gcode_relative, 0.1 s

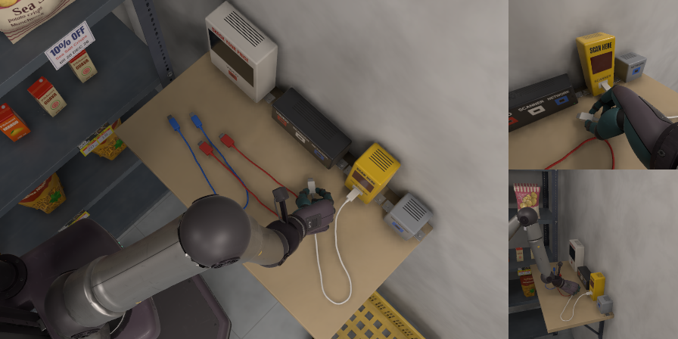R 580 -22 38, 35 58 -73, 86 -52 0, 4, tips 16 33 124, 16 60 125, 6 44 67, -10 40 59, -21 40 53. Camera 269 -247 1275, 18 27 -95, 83 -56 0

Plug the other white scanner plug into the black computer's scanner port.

G91 G1 X-2.3 Y12.5 Z7.6 A0.0 B0.0 C-5.3 S0.0
M100 (middle) 0.0 0.1 -0.9
M100 (little) -0.3 0.9 -1.0
